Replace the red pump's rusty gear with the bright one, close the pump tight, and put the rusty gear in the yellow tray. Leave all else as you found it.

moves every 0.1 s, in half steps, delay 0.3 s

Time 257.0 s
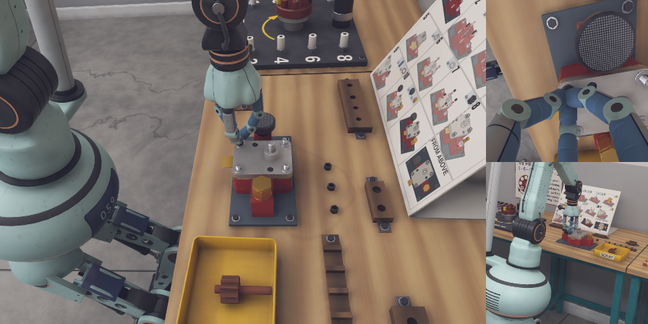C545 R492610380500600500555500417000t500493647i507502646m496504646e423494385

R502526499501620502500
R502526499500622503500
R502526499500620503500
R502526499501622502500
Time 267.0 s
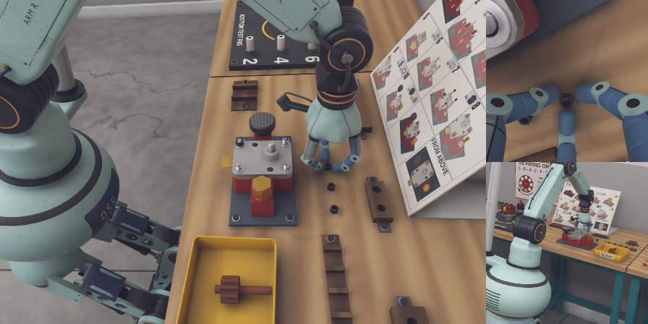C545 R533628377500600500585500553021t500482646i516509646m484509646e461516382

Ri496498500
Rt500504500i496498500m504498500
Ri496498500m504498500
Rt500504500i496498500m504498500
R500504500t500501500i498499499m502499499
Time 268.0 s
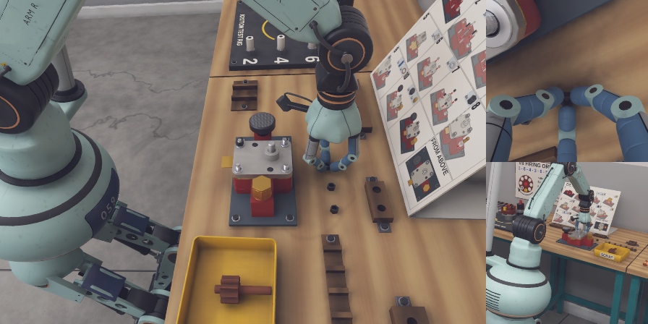C545 R533628377500600500584500554009t500488646i511506646m489506646e461516382

R498438501500470500500
R496416501500458500500
R478412502500448500500
R451424503500438500500
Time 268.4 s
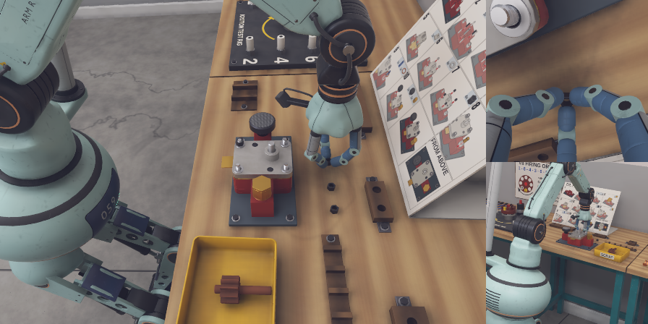C545 R533621377500600500577500564008t500488646i510506646m489506646e458513382

R428448507500438500500
R419478509500448500500
R431502507498460501500
R458520506498470501500
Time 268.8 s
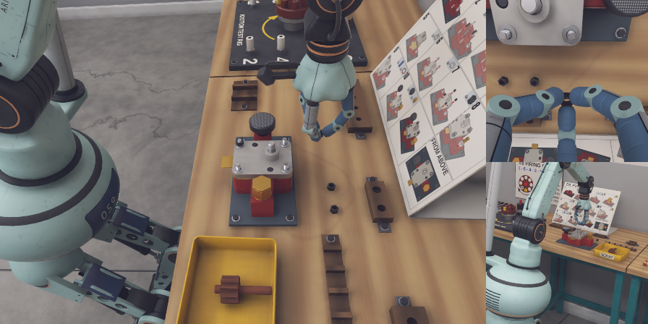C545 R523605378501600501543499590008t500488646i510506646m489506646e445503383

R481522502500480500500
hold
hold
R500500500
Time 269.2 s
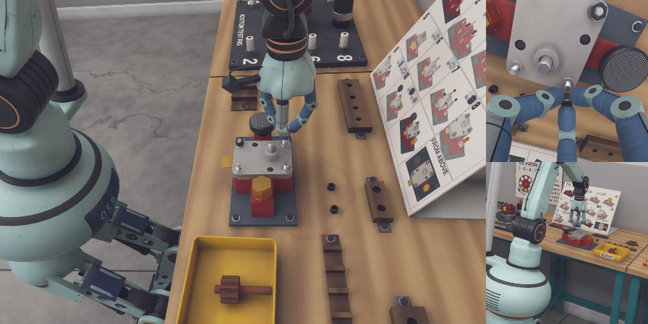C545 R512607379501600500519500598008t500488646i510506646m489506646e437499384

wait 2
R500502500
R500506500
R500508500
R500510500
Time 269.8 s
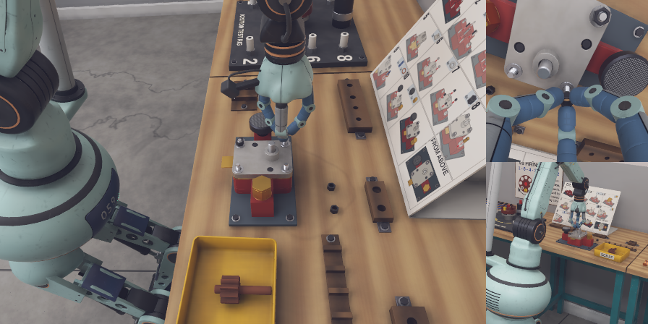C545 R512608379501600500519500598008t500488646i510506646m489506646e438499384

R500510500t500507496i491494495
R500510500
R500510500
R500508500
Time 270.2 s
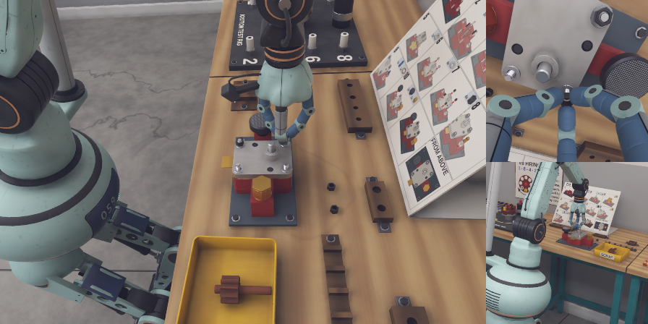C545 R512610379501600500519500598008t500488646i510506646m489506646e438500384

hold
hold
Rt500505498i493496496m507495496
Rt500502499i498499499m502498499
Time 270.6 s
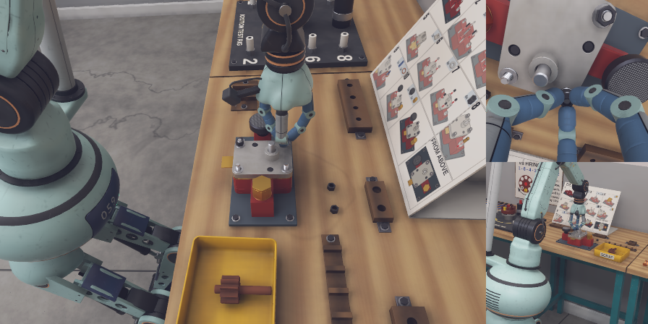C545 R512611379501600500519500598010t500487646i511506646m488507646e439500384

Rt500499500i501500500m499501500
Rt500497500i503501500m498502500
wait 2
R500498500m499500500
R500484500
R500472500t500499500i501501500m499500500
R500480500500498500500i502502500
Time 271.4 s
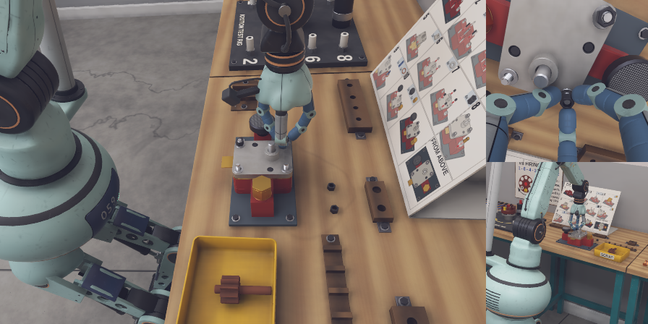C545 R512611379501600500519500598015t500485645i513507646m487508646e439500384

R500492500t500498501
Rm499501500
R500500500
Rt500504501i497498501m503498501
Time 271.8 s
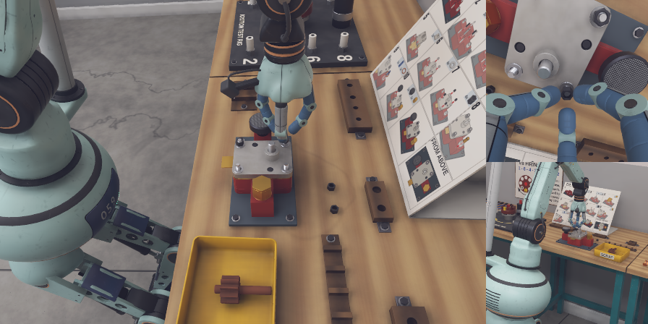C545 R512607379501600500518500598018t500483646i515508646m486508646e437499384

R500500500
R500498500t500505500i496498500m504497500
Rt500506500i495497500m505497500
Rt500506500i495497500m505497500
Rt500506500i495498500m505497500
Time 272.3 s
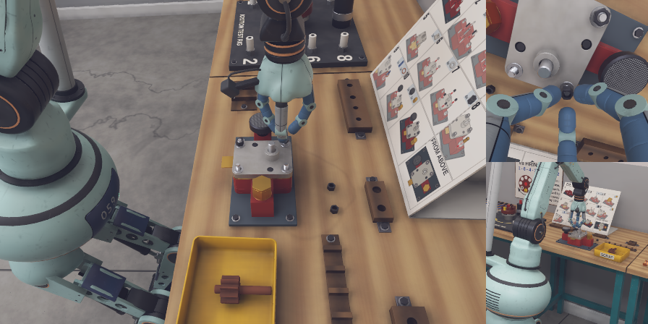C545 R512607379501600500518500598013t500486647i513507647m488507647e437499384

Rt500505499i495497499m505497499
R501506502t500502499i498499499m503499499
R501514502500508500500t500505498i494496497m506496497
R500522500500550500500
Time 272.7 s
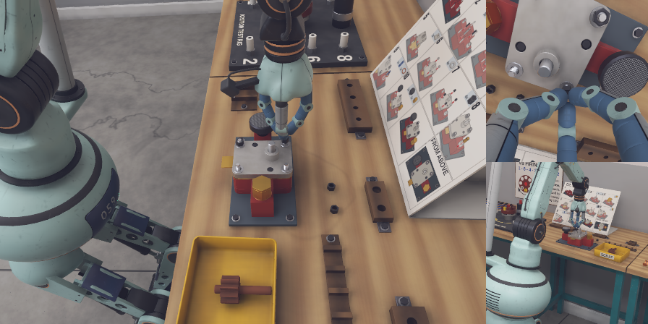C545 R512607379501600500518500598001t500493647i508505647m492504647e437499384

R500524500501592502500t500505498
R497524500503612503500i495497497
R497524500503614503500t500508495i490494494m509494495
R497524500501616504500t500509495i489493493m510493494
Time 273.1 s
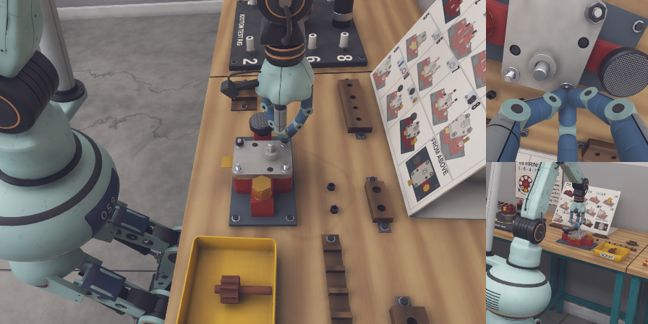C545 R513609379502600500543499590000t500493647i507504647m494504646e438500384

R497524500501616504500t500510495i487493493m511492494
R497522500503618503500t500511495i487492492m512492494
R497522500503618503500t500512494i486491491m513492493
R497522500503614503500
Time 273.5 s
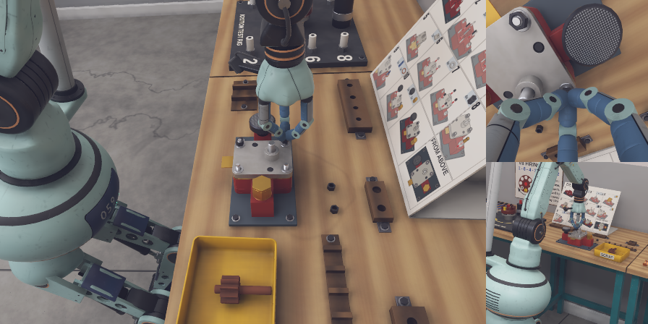C545 R513609379501600500596499527000t500494647i507504647m495504645e439500384

R498522501501614502500i485491490m513491492
R498522501501616502500
R498522501503616503500
R498522501503616503500
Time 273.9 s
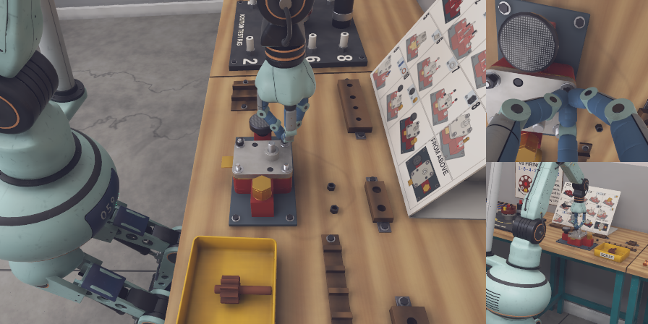C545 R513609379501600500582499443000t500494647i507504647m495504645e438500384

R498522501501618502500
R498522501501616502500
R500522500501616502500
R500522500501616502500
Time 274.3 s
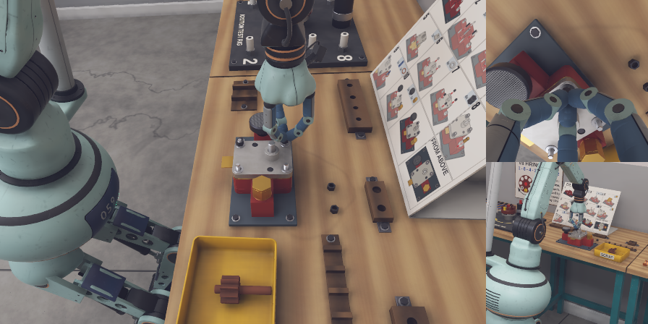C545 R512609379501600500509500400000t500494647i507504647m495504645e439500384

R500522500501618502500
R500522500501614502500
R500520500501608502500
R500504500501570502500
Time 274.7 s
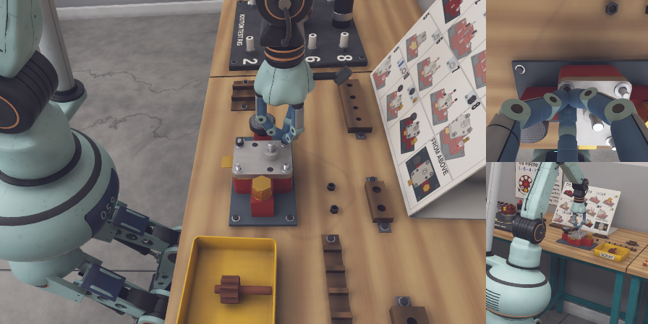C545 R512609379501600500429501429000t500494647i507504647m495504645e439500384

R500488500
R500484500
R497490500500502500500t500510495i488493493m511493493
Rt500511494i487492492m513492492
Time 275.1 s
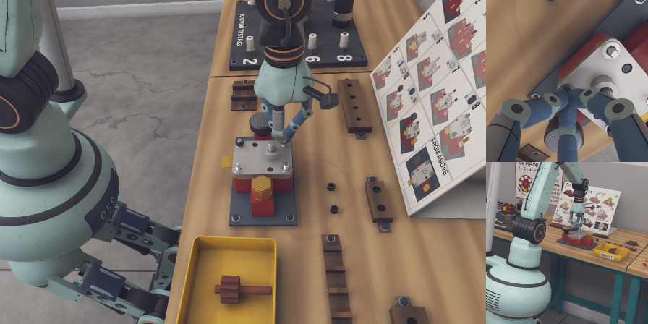C545 R512609379501600500401501484000t500494647i507504647m495504646e438500384

Rt500512493i486492491m514491491
R501500502500490500500
R500500500500450500500
R500500500500406500500
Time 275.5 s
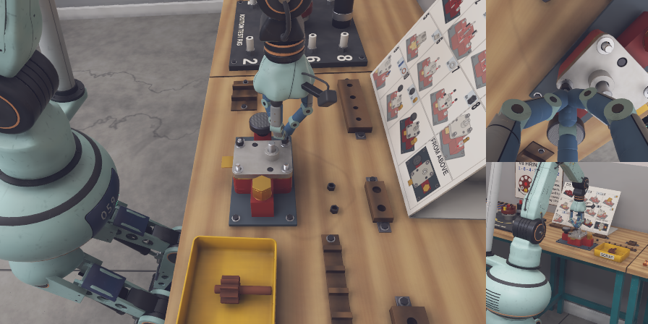C545 R512607379501600500401501485000t500494647i507504647m495504646e437499384

R500500500499386498500t500506497i493496496m506495496
R500500500499382498500t500503498i496498497m503497498
R500500500499380498500
R500500500499382498500m504498498
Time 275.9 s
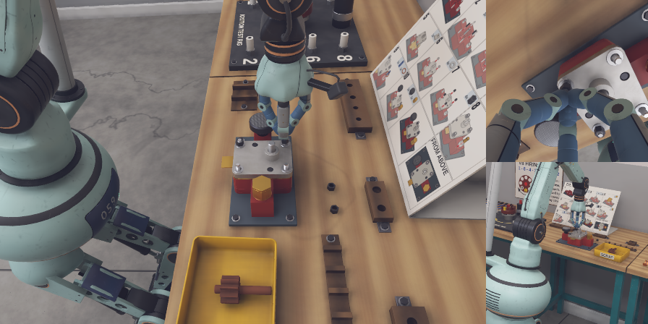C545 R512607379500600500419500441000t500494647i506504647m495504646e437499384

R500500500500382500500
R500500500500384500500
R502500499499382498500i495497498
R500500500499382498500
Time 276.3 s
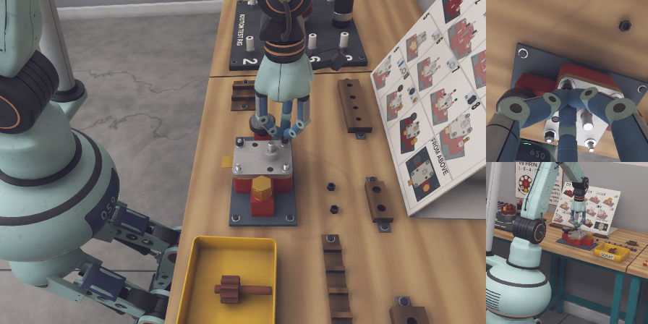C545 R512607379501600500497500400000t500493647i507504646m494504647e437499384

R500500500499382498500
R500500500499380498500
R500500500498380501500t500503498
R500500500498382501500
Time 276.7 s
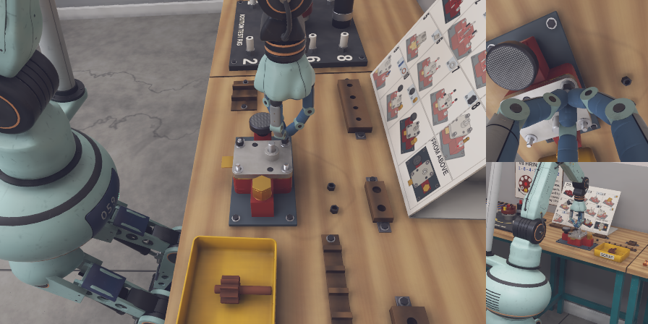C545 R512607379501600500575500434000t500493647i507504647m494505647e437499384

R500502500499382498500
R500500500499384498500t500504498
R500500500499380498500
R500500500500382500500
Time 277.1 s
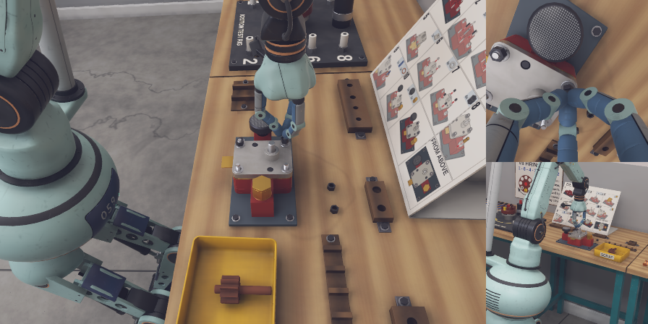C545 R512607379500600500598500519000t500493647i507504647m494504647e437499384

R500500500500382500500
R500500500499384498500
R500500500499382498500
R500500500499382498500
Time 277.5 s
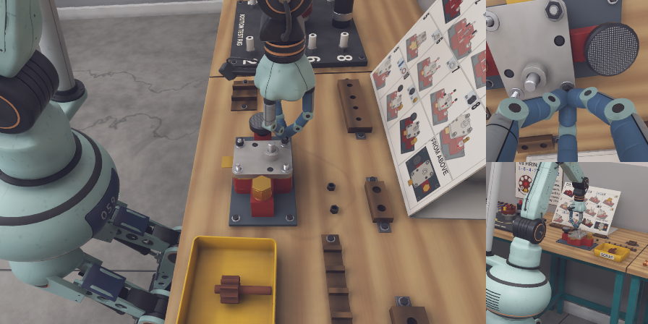C545 R512607379500600501546499589000t500493647i507504647m494504647e437499384

R500500500499382498500
R500502500499382498500
R500508500497382500500
R500514500497400500500
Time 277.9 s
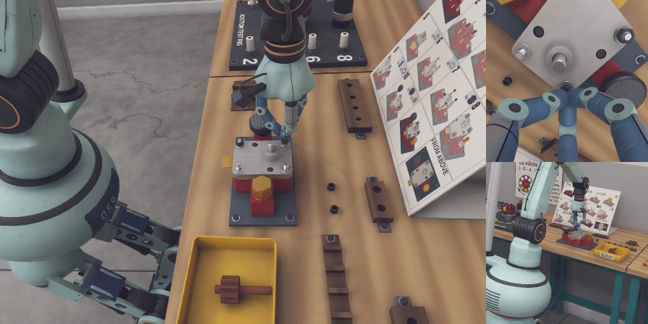C545 R512607379501600501460500591000t500493647i507504647m494504647e437499384

R500520500500482500500
R500524500501570502500
R500524500501610502500t500508496i490495494m508495496
R500522500501620502500t500512494i485492491m512492493
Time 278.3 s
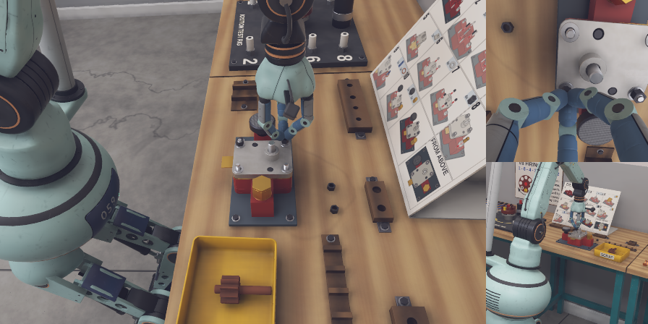C545 R512609379500600500408500540000t500493647i507504647m494504646e438500384

R499522498501620502500
R499522498501622502500t500512494m512492493
R500522500503624503500
R500522500503620503500t500512494
